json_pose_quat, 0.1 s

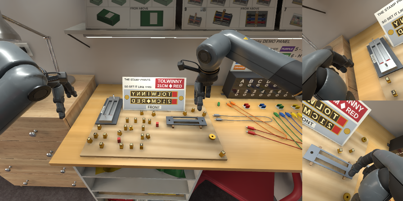R 526 -287 1072, -38 5 -93, 83 -43 -36, 40, tips 17 6 124, 27 81 125, 6 44 75, -13 40 67. L 569 208 1112, 0 0 -100, -100 0 0, 96, tips 17 13 122, 29 -106 123, 6 -107 125, -18 -107 121. Base. Head -11 38. Camera 135 -16 1423, 78 -15 -61, -19 -98 0
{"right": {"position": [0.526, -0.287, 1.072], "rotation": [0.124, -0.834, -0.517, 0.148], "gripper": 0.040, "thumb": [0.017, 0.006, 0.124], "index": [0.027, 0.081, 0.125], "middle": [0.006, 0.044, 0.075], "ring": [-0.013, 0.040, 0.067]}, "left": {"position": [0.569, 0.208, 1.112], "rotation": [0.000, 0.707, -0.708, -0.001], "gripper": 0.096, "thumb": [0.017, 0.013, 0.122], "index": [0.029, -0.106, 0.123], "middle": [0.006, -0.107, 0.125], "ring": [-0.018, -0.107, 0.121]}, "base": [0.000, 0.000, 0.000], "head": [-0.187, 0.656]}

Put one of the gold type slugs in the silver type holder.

{"right": {"position": [0.517, -0.239, 1.053], "rotation": [0.100, -0.847, -0.509, 0.118], "gripper": 0.025, "thumb": [0.017, 0.016, 0.124], "index": [0.026, 0.069, 0.125]}}
